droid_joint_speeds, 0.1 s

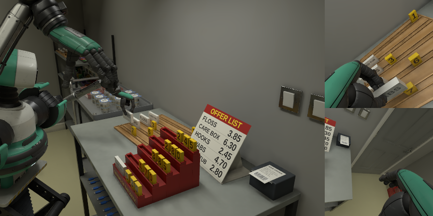R joints 137 44 -66 82 -93 115 -143, 455 -235 499, 0 0 -100, 100 0 0, 96, tips 15 -12 123, 21 106 124, 4 106 125, -13 107 122, -28 104 102. L joints 141 123 -109 128 56 -90 40, 344 533 134, -1 2 -100, -76 -65 0, 9, tips 15 -34 124, 23 -58 125, 7 -58 125, -10 -41 57, -21 -40 52. Torso joints 217. Base. Camera 698 -833 660, -11 93 -34, 99 11 -1

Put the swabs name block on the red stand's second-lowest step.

[0.00, 0.01, 0.00, 0.01, 0.00, 0.00, 0.01, 0.00, 0.000, 0.000, 0.000, 0.000, 0.000, 0.000, 0.000, 0.000, 0.000, 0.000, 0.000, 0.000, 0.000, 0.000, 0.000, 0.08, -0.65, -0.24, 0.14, 0.09, -0.22, 0.72, 1.00, 0.000, 0.000, 0.000, 0.000, 0.000, 0.000, 0.000, 0.000, 0.000, 0.000, 0.000, 0.000, 0.000, 0.000, 0.000, 0.002, 0.000, 0.000, 0.00]
